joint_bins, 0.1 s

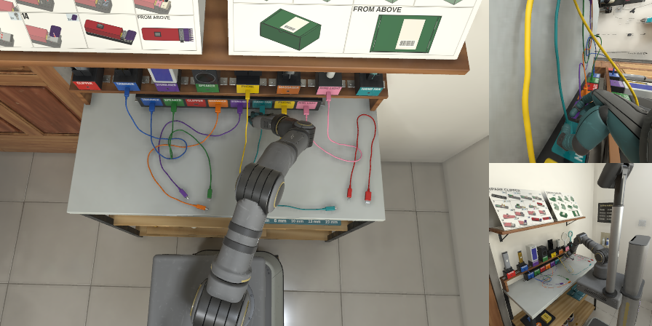R joints 16 65 -12 74 -94 -60 -10, 620 -91 28, 71 1 -70, -3 100 -1, 8, tips 14 25 91, 15 54 92, 6 37 62. Torso joints 578. Base. Camera 117 -52 1145, 29 1 -96, 2 -100 0

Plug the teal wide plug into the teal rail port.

128 129 128 127 128 128 128 5 128 128 128 129 127 128 128 128 128 128 128 128 128
